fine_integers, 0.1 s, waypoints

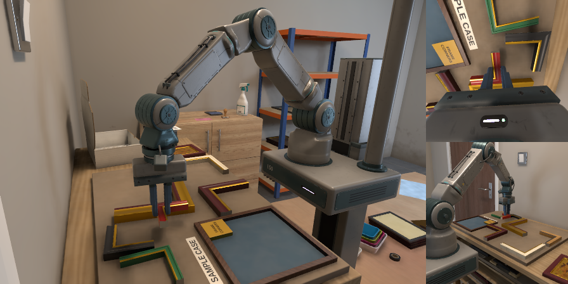R 633 157 77, 0 0 -100, 99 -10 0, 17. Base. Camera 757 713 404, -39 -87 -28, -91 41 2
63260,15699,7716,23342,21019,-15,1683,0,0,0

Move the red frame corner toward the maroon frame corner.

60969,16683,8259,27309,15512,-5,0,61,0,-4
